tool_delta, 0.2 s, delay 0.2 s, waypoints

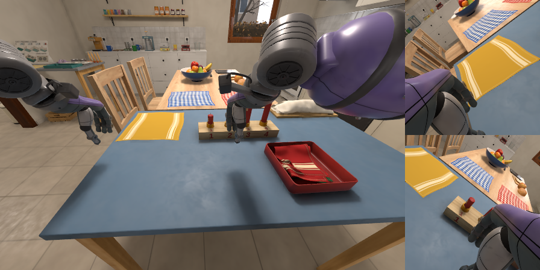R 88 214 321, 1 100 0, -11 0 99, 40, tips 15 19 125, 21 75 126, 4 74 126, -13 75 121. L -295 233 338, 0 100 0, 3 0 -100, 40, tips 15 -19 125, 21 -75 125, 4 -74 126, -13 -75 122. Base. Camera 335, 0 57 82, 100 0 0

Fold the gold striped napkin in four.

R579521503499500497501t500500500i500500500m500500500r500499500 L500500500500500500501t500500500i500500501m500501500r500500500 B500499500
